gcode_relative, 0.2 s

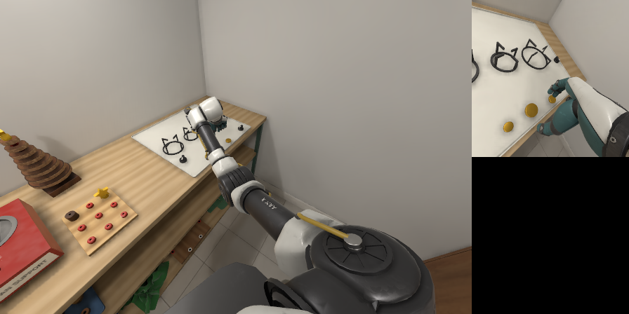R 679 -367 119, 0 0 -100, 77 -64 0, 70, tips 15 4 125, 24 89 126, 7 90 126, -10 40 65, -21 39 59. Base. Head -36 41. Camera 92 -53 611, 57 -43 -70, -58 -81 4

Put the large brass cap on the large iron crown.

G91 G1 X6.5 Y-3.1 Z-43.5 A0.0 B-0.1 C0.5 S63.7
M100 (thumb) 0.1 -3.5 0.1
M100 (index) 0.0 5.0 0.1
M100 (middle) 0.0 5.2 -0.9
